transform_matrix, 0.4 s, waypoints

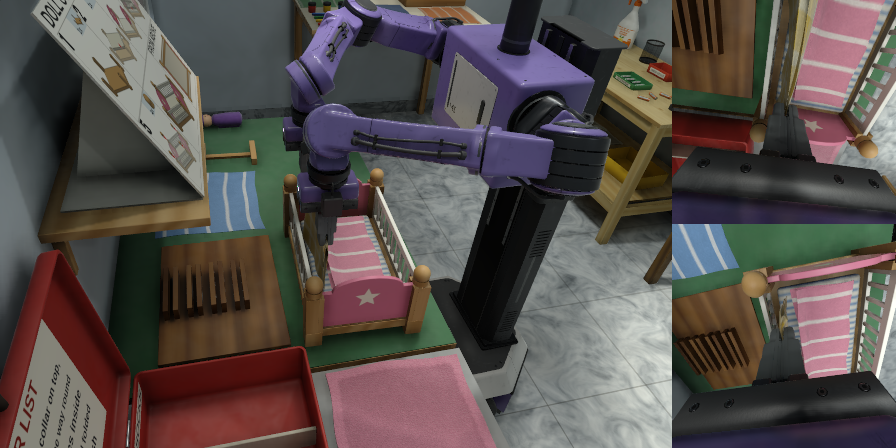R 519 94 204, 0 0 -100, -100 5 0, 3. L 530 285 203, 0 0 -100, -100 6 0, 3. Base. Camera 720 944 793, -23 -74 -63, -96 26 5
right matrix: -0.054 -0.999 0.002 0.519 -0.999 0.054 -0.003 0.094 0.003 -0.003 -1.000 0.204; gripper: 0.003
left matrix: -0.060 -0.998 -0.001 0.530 -0.998 0.060 -0.003 0.285 0.003 0.000 -1.000 0.203; gripper: 0.003
base: 0.000 0.000 0.000

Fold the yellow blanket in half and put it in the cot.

right matrix: -0.056 -0.998 0.003 0.519 -0.998 0.056 -0.003 0.094 0.003 -0.003 -1.000 0.188; gripper: 0.000
left matrix: -0.062 -0.998 0.001 0.530 -0.998 0.062 -0.003 0.285 0.003 -0.001 -1.000 0.187
